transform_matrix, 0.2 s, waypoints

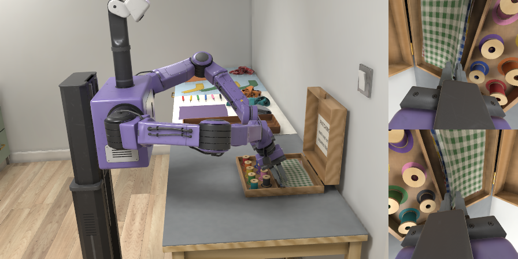R 594 -58 40, 42 1 -91, 91 2 42, 14. L 590 131 40, 43 1 -90, -90 -2 -43, 14. Base. Camera 309 -1480 762, -2 94 -34, 100 0 -5
right matrix: -0.019 0.906 0.424 0.594 1.000 0.018 0.007 -0.058 -0.002 0.424 -0.906 0.040; gripper: 0.014
left matrix: 0.024 -0.904 0.427 0.590 -1.000 -0.022 0.008 0.131 0.002 -0.427 -0.904 0.040; gripper: 0.014
base: 0.000 0.000 0.000

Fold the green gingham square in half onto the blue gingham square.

right matrix: -0.019 0.905 0.424 0.585 1.000 0.018 0.006 -0.058 -0.002 0.424 -0.906 0.050
left matrix: 0.023 -0.902 0.430 0.581 -1.000 -0.021 0.008 0.132 0.002 -0.430 -0.903 0.050
